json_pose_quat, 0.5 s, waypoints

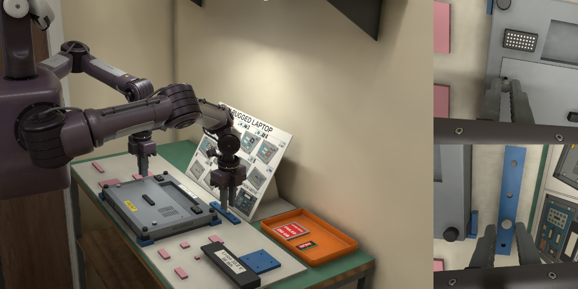R 601 -66 834, 0 0 -100, 96 27 0, 23. L 425 213 863, 0 0 -100, 15 -99 0, 11. Base. Camera -70 -1274 1564, 43 83 -36, 89 -46 1
{"right": {"position": [0.601, -0.066, 0.834], "rotation": [0.002, 0.602, 0.798, 0.000], "gripper": 0.023}, "left": {"position": [0.425, 0.213, 0.863], "rotation": [0.000, -0.997, -0.077, -0.001], "gripper": 0.011}, "base": [0.000, 0.000, 0.000]}

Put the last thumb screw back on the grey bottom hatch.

{"right": {"position": [0.601, -0.065, 0.813]}, "left": {"position": [0.425, 0.213, 0.864], "rotation": [-0.001, -0.930, -0.368, 0.000], "gripper": 0.000}}
